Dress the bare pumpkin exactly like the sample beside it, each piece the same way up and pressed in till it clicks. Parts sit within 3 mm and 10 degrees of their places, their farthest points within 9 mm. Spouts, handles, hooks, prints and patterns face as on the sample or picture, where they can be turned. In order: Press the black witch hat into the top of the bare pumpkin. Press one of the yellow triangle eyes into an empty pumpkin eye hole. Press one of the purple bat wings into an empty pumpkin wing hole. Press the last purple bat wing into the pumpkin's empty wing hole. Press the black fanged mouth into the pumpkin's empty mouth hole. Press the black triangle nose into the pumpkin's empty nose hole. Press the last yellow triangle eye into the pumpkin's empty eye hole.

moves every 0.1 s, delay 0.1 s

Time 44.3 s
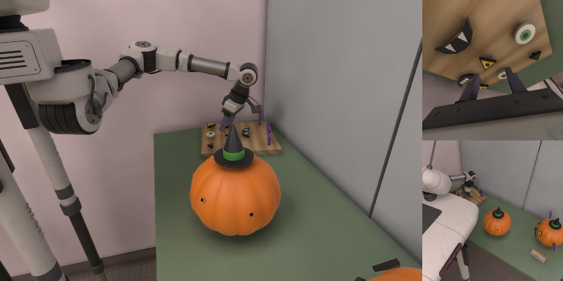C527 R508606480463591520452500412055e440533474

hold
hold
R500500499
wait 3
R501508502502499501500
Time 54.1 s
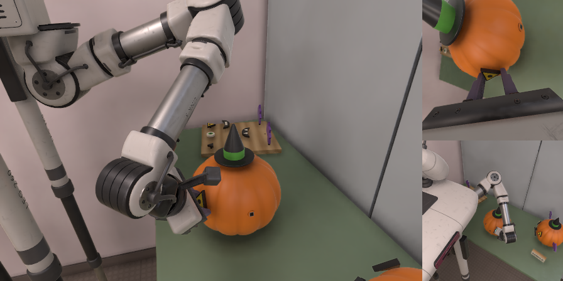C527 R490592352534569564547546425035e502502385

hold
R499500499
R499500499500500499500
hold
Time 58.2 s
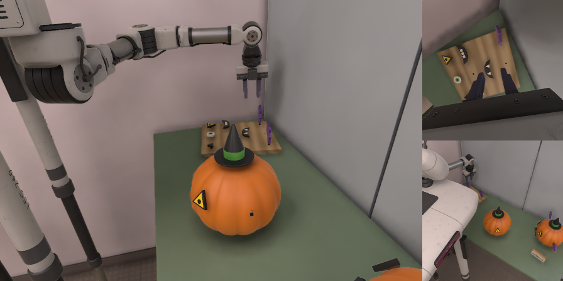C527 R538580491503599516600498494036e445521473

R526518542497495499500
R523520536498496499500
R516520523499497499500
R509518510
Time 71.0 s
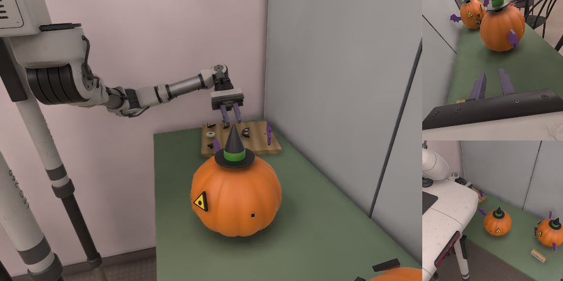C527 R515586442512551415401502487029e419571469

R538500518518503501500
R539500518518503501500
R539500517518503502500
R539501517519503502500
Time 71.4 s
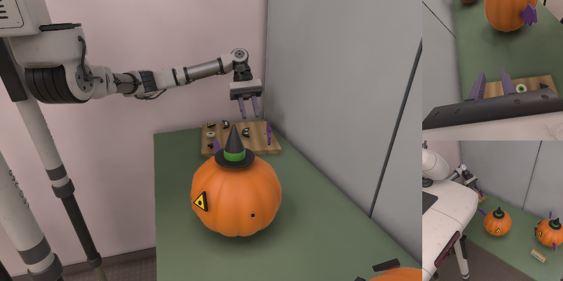C527 R531586450506572431400501493032e436556472

R538505516518503501500
R535508514516502501500
R523514509511501500500
R511517505
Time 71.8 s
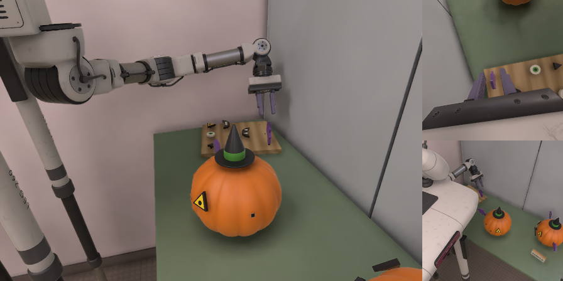C527 R546588457501587450400500498032e456543468

R503513503502500500500
R501506501
hold
hold
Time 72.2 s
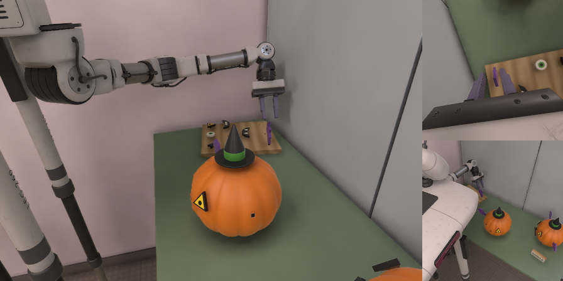C527 R547591457501587451400500498032e457544468

R499510502500500501500
R499522503500501503500
R499533501
R499537499
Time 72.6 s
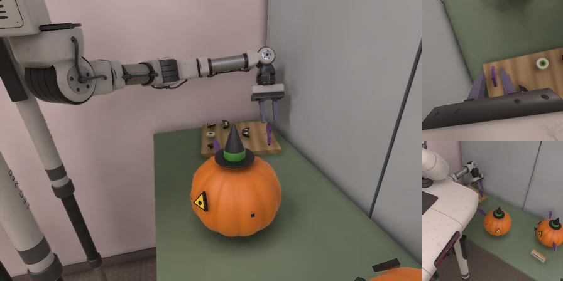C527 R547597458498587451400497499032e458546467

R499532498
R500523498
R500511499
R500504499
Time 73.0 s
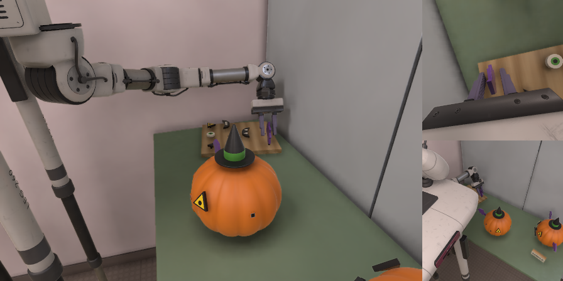C527 R546609457498587451400497499032e459551465

R500500500
R500500500500500500468
hold
hold
hold
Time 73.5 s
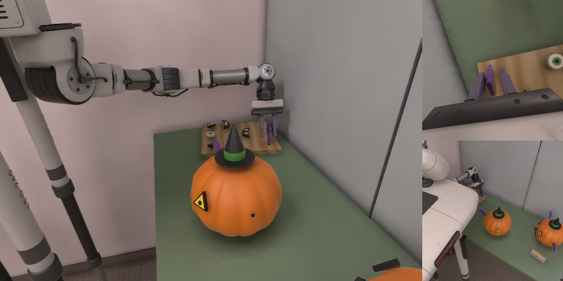C527 R546609457498587451400497499025e459552465

hold
hold
hold
hold
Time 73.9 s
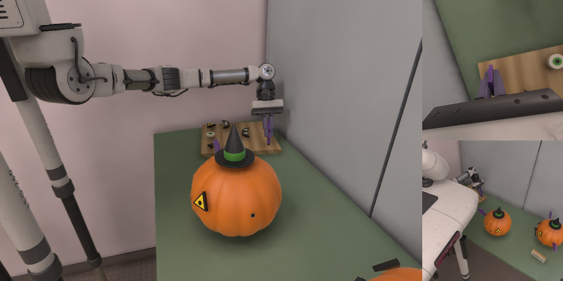C527 R546609457498587451400497499007e459552465

hold
hold
hold
hold
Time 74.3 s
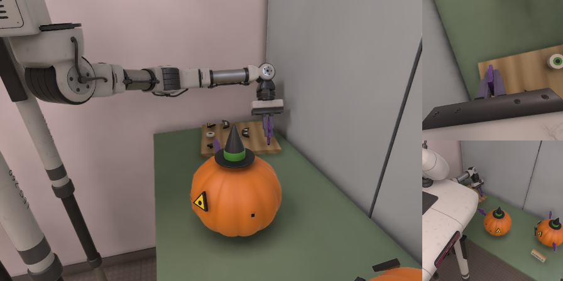C527 R546609457498587451400497499007e459552465

R500492501
R500483501
R500474495502499500500
R500471486505499501500
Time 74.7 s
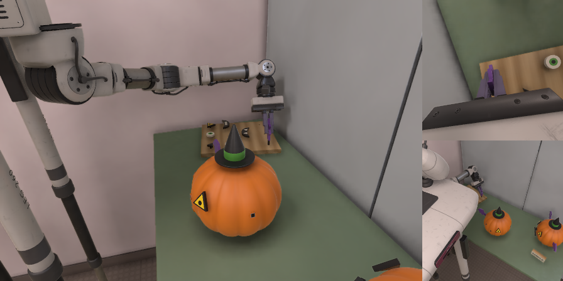C527 R546603457498588452400497498007e458549466

R500475473508499501500
R500485465509499501500
R500492466508499501500
R500495474506500501500
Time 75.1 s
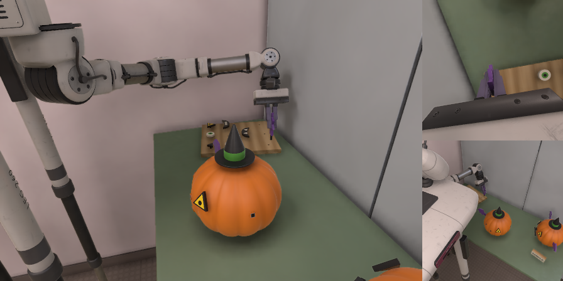C527 R547596446498593462400496497007e456545468

R500497486504500501500
hold
hold
hold
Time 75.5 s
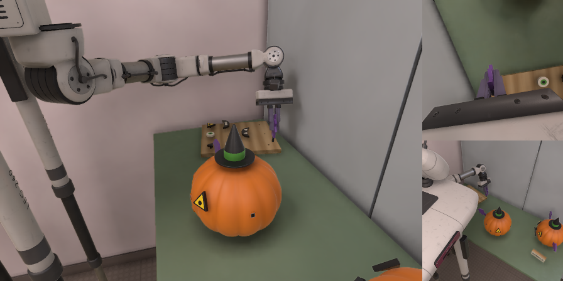C527 R547595441497594467400496496007e457543467

hold
R500498491502500500500
R500495481505499500500
R500492468509499501500
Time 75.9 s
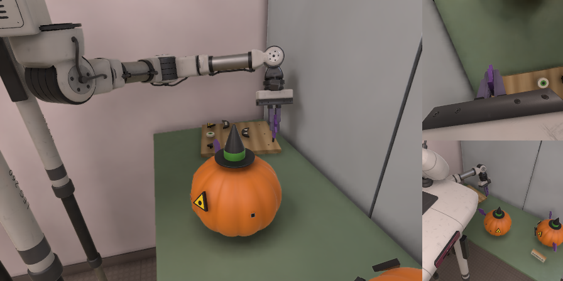C527 R547594438497595470400496496007e458542467

R500490460512499501500
R499490453513499501500
R498490451514499502500
R498489450514499502500
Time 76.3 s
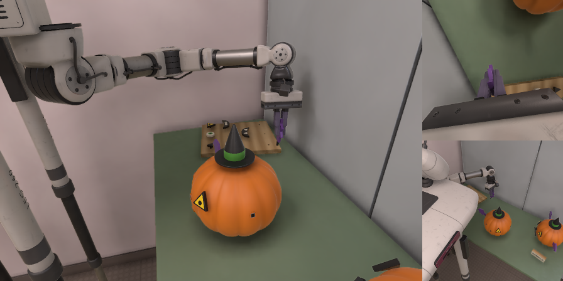C527 R548590423496599485400495493007e463537465

R498489450514498502500
R497490451514498501500
R497490451515499501500
R496490452515499502500
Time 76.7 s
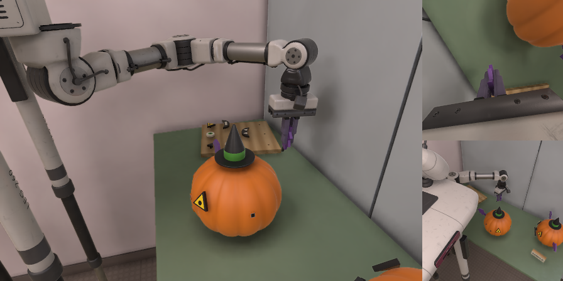C527 R547586402494600506401495490007e476528456

R495490451515498502500
R494492451515498502500e532474451
R493492450515499501500e530466443
R492492451516498501500e526468439
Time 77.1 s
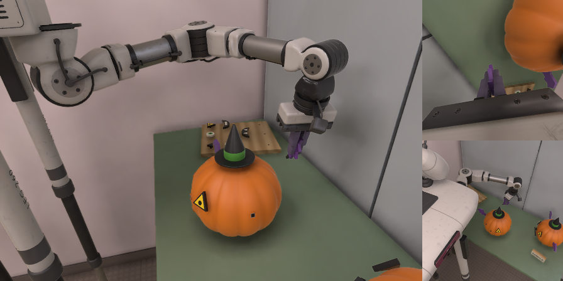C527 R546581379491595530401495486007e494515433

R491493451516498502500e522474434
R490495452516498502500e518481432
R488496452516499501500e514490432
R485497452516499501500e509493430
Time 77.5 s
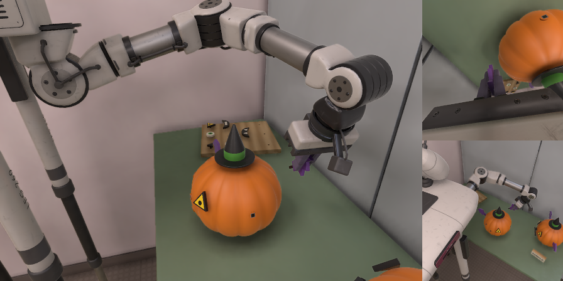C527 R542579362488586549402496483007e501508412

R483499452516498501500e504498429
R481502454516498501500e499500428
R478505456516498502500e495508432
R474508462515499501500e492509439
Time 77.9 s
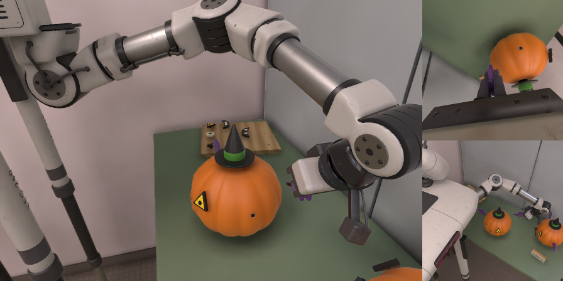C527 R535579342485573567402499480007e504507383

R472512470513499501500e489507449
R476513485508499501500e492502470
R483512497503499501500
R492508503
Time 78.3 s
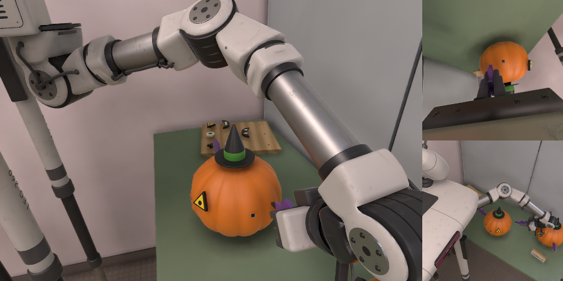C527 R525583331483561577402500479007e501510362

R497503502500500500500
hold
hold
R495506498
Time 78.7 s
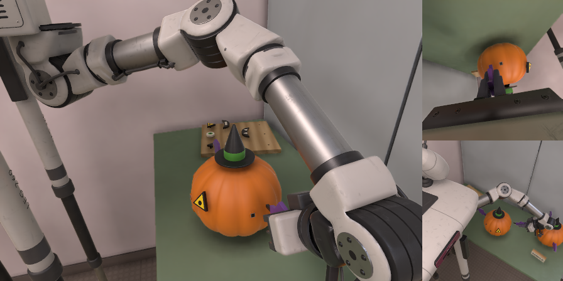C527 R524585332483561578402500479007e501510363

R489512497501499500500
R485516496
R486514497
R491510501
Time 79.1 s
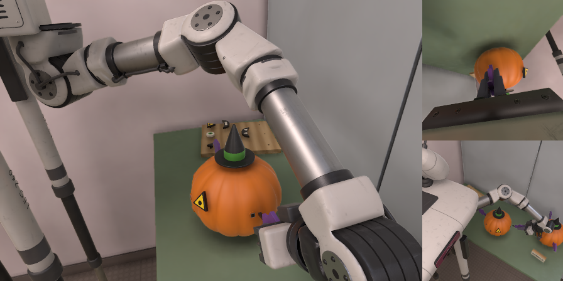C527 R519590330483560578402501478007e501512361

R495505506
R498502509500499500500
R498502509
R498502509
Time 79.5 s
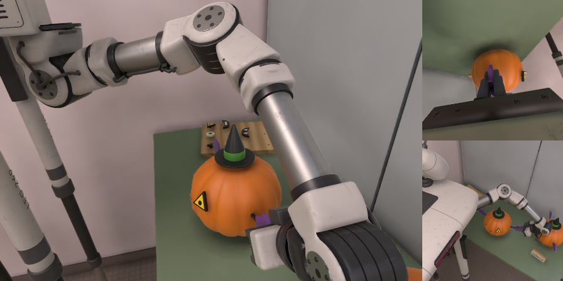C527 R517591333482560578403501477007e502512363

R498503511
R497503512
R497502512
R498502511
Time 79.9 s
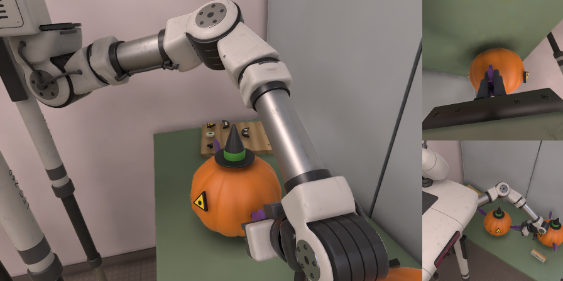C527 R516593338483560578403501478007e502511368

R498502511
hold
hold
R500503506
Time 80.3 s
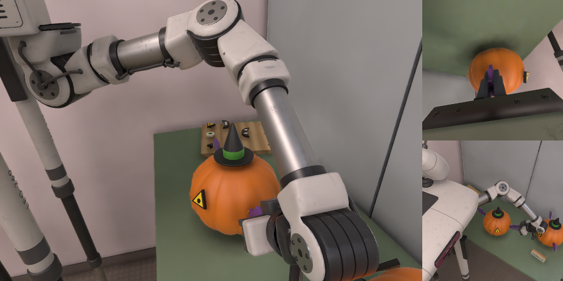C527 R516593339482560578403501477007e503510369

hold
R500502505
R500501502500500500500
R500500500
R499500499500502500500
R496499499500504500500
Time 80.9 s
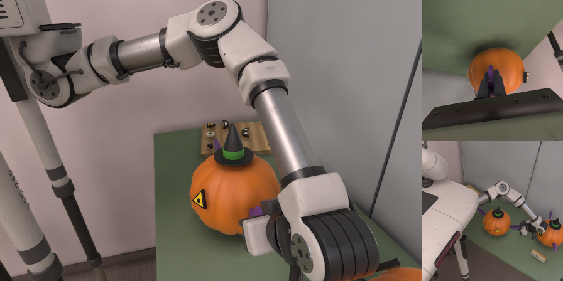C527 R516593339482560578403501477007e503511369

R492499499500508500500
R488499499500511500500
R485499500500515500500
R483499500500517500500
